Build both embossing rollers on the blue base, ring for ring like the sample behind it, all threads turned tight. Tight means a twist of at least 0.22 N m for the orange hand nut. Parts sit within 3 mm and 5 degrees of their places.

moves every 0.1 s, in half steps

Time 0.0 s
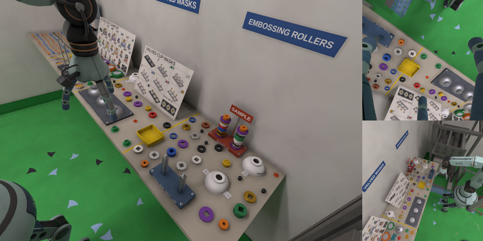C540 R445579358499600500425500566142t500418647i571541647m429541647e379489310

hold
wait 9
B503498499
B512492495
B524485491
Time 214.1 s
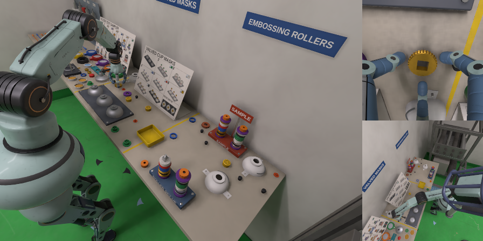C540 R408661527500600500474500597060t500462647i533519647m467519646e402553452

R500514500
hold
hold
Rt500505500i495498500m504498500
hold
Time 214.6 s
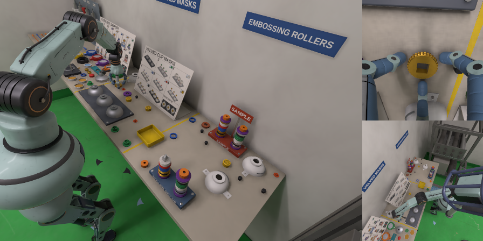C540 R408662527500600500474500597056t500464647i531518647m469518646e402555453

Rt500505500i495498500m504498500
Rt500505500i495497500m504498500
Rt500505500i496497500m504498500
Rt500501500i500499500m504498500
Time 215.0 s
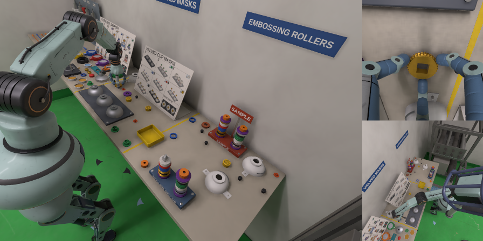C540 R408662527500600500474500597047t500468647i527516647m473516646e402554453

Rm504498500
Rt500505499i494496498m503498499
Rt500511497i487492496m509495497
Rt500515495i481489493m514491494
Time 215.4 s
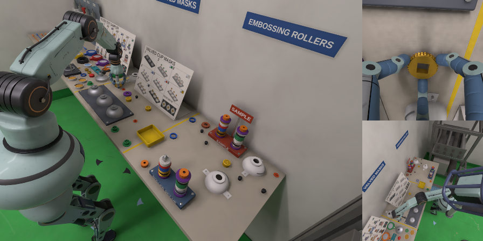C540 R408662527500600500474500597045t500470647i527516647m474515646e402554453

R500496500t500515494i481489492m515491493
R500474500t500514495i482489492
R500446500m516491493
R503418495
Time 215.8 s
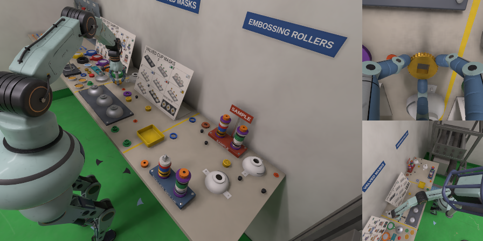C540 R408654527500600500474500597044t500470646i526516647m474515646e401551451

R506398487
R512392474500498500500
R519400460
R530414443
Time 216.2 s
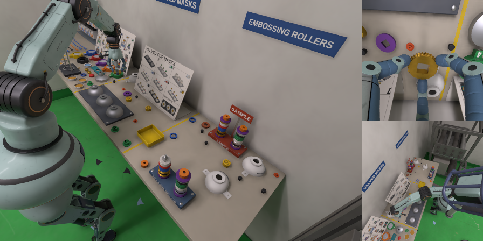C540 R411632520500600501473499596044t500470646i526516647m474515646e402534443

R540428425497498501500
R546450413
R550468406498498499500i483488492
R552484403
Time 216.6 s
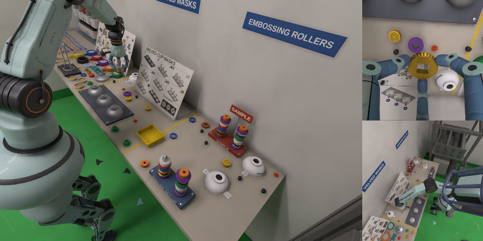C540 R422622501500600500472500596044t500470646i526516647m474515646e407517429

R552494400
R552498400497498501500
R552498400
R551498402498498499500
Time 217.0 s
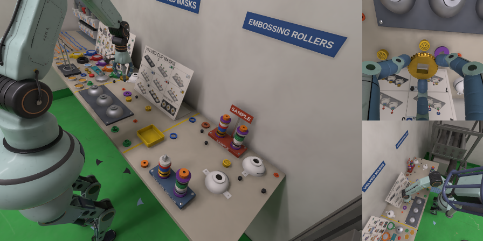C540 R433622479500600500471500596044t500470646i526516647m474515646e411507415

R552498400
R552500403
R552500403498498499500
R551498402m516492493
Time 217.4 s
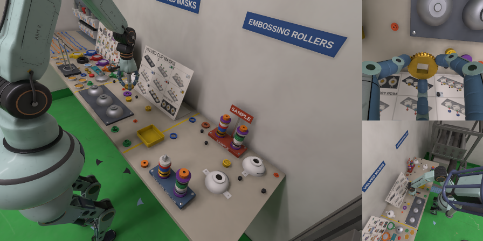C540 R445622458500600500470500595044t500470646i526516647m474515646e413501403

R552498400
R553498401498498499500
R553498401
R552500400
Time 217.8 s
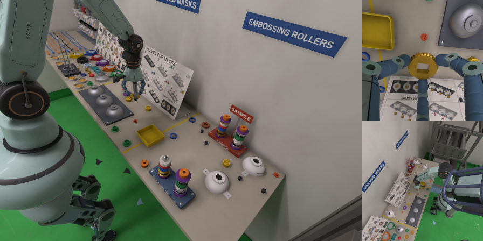C540 R457622436500600501469499595044t500470646i526516647m475515646e414497392

R552500400498498499500
R553498401
R553498401498498499500
R553500401
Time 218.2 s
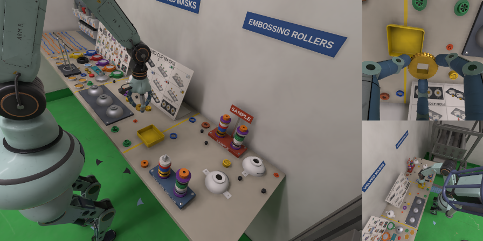C540 R468622414500600501467499594044t500470646i526516647m475515646e416495385

R554500399
R553498401497498501500
R553498401
R555500402497498498500
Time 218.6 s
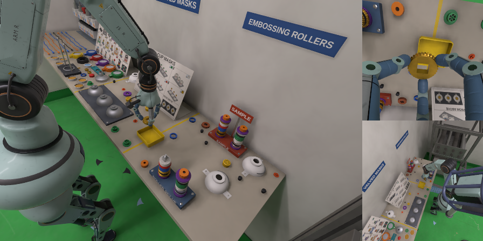C540 R480622392499600501466499594044t500470646i526516647m475515646e420496379

R554500399
R554500399
R553500401497498501500
R555498402
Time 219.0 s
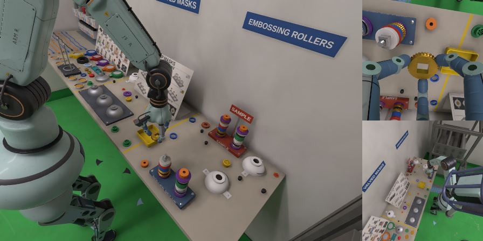C540 R491622371499600500465499594044t500470646i526516647m475515646e428498373

R552500407
R541508427
R529512449498498499500
R514508476
